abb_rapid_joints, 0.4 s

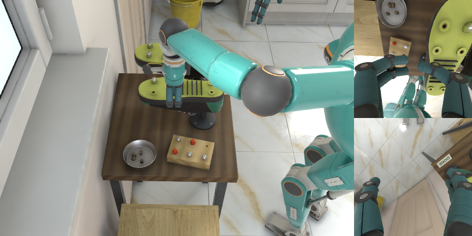R joints 115 44 -64 104 103 -99 -2, 420 -17 260, 0 0 -100, 0 100 0, 126, tips 0 -75 146, 12 74 147, -12 74 147. L joints -34 117 50 97 -69 78 -31, 431 456 194, 0 0 -100, 64 -77 0, 14, tips 0 16 130, 12 -15 131, -12 -15 130. Torso joints 425. Base. Camera -38 994 971, 41 -48 -77, -76 -65 1
T_ROB_R: MoveAbsJ [115.3,43.7,-64.5,104.0,103.3,-99.5,-2.3], vmax, fine, tool0;
T_ROB_R: g_MoveTo 126.1;
T_ROB_R: Set_thumb [0.0,-74.9,145.6];
T_ROB_R: Set_index [11.5,73.6,146.7];
T_ROB_R: Set_middle [-11.5,73.6,146.7];
T_ROB_L: MoveAbsJ [-34.3,117.4,49.5,97.3,-69.4,78.4,-31.5], vmax, fine, tool0;
T_ROB_L: g_MoveTo 14.3;
T_ROB_L: Set_thumb [0.0,16.3,129.9];
T_ROB_L: Set_index [11.5,-15.3,130.8];
T_ROB_L: Set_middle [-11.5,-14.9,130.5];
Set_torso [425.0];
Set_base [0.0,0.0,0.0];

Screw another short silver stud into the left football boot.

T_ROB_R: MoveAbsJ [115.1,43.7,-64.6,103.9,103.2,-99.4,-2.4], vmax, fine, tool0;
T_ROB_L: MoveAbsJ [-34.1,98.8,54.2,111.3,-79.4,86.3,-19.0], vmax, fine, tool0;
T_ROB_L: g_MoveTo 14.0;
T_ROB_L: Set_thumb [0.0,15.9,129.9];
T_ROB_L: Set_index [11.5,-15.0,130.6];
T_ROB_L: Set_middle [-11.5,-15.3,130.5];
Set_base [-0.1,-0.1,0.0];
